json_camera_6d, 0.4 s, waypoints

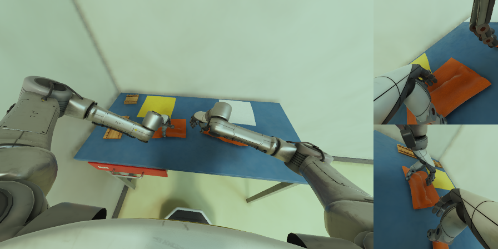R 63 24 735, 0 63 77, -67 -58 47, 40, tips 14 23 134, 25 79 135, 7 79 136, -11 79 131. L -127 30 794, 0 64 77, -10 76 -64, 86, tips 10 0 133, 25 -102 136, 7 -102 135, -12 -103 132. Base. Head 6 50. Camera 796, 0 -64 -77
{"right": {"position": [0.063, 0.024, 0.735], "rotation": [-0.742, 0.519, -0.424, -0.670, -0.576, 0.469], "gripper": 0.040, "thumb": [0.014, 0.023, 0.134], "index": [0.025, 0.079, 0.135], "middle": [0.007, 0.079, 0.136], "ring": [-0.011, 0.079, 0.131]}, "left": {"position": [-0.127, 0.030, 0.794], "rotation": [0.995, 0.071, -0.064, -0.095, 0.763, -0.639], "gripper": 0.086, "thumb": [0.010, 0.000, 0.133], "index": [0.025, -0.102, 0.136], "middle": [0.007, -0.102, 0.135], "ring": [-0.012, -0.103, 0.132]}, "base": [0.000, 0.000, 0.000], "head": [0.106, 0.874]}

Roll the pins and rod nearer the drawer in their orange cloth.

{"right": {"position": [0.063, 0.024, 0.735], "rotation": [-0.742, 0.519, -0.424, -0.670, -0.576, 0.469], "gripper": 0.040, "thumb": [0.014, 0.023, 0.134], "index": [0.025, 0.078, 0.135], "middle": [0.007, 0.078, 0.136], "ring": [-0.011, 0.079, 0.131]}, "left": {"position": [-0.128, 0.039, 0.805], "rotation": [0.996, 0.070, -0.063, -0.094, 0.764, -0.639], "gripper": 0.087, "thumb": [0.010, 0.000, 0.133], "index": [0.025, -0.103, 0.136], "middle": [0.007, -0.103, 0.135], "ring": [-0.012, -0.103, 0.132]}, "base": [0.000, 0.000, 0.000], "head": [0.107, 0.874]}
